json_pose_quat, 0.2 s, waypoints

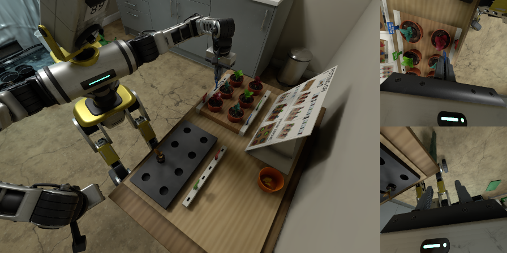R 403 -220 174, -34 3 -94, -6 -100 0, 54. L 271 427 217, 1 0 -100, -96 -26 -1, 2. Base. Camera 702 -84 748, -46 38 -81, 64 77 0
{"right": {"position": [0.403, -0.220, 0.174], "rotation": [0.007, -0.984, 0.032, 0.173], "gripper": 0.054}, "left": {"position": [0.271, 0.427, 0.217], "rotation": [0.001, -0.795, 0.607, -0.005], "gripper": 0.002}, "base": [0.000, 0.000, 0.000]}

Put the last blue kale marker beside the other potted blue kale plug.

{"left": {"position": [0.237, 0.460, 0.194], "rotation": [0.001, -0.794, 0.607, -0.002], "gripper": 0.000}}
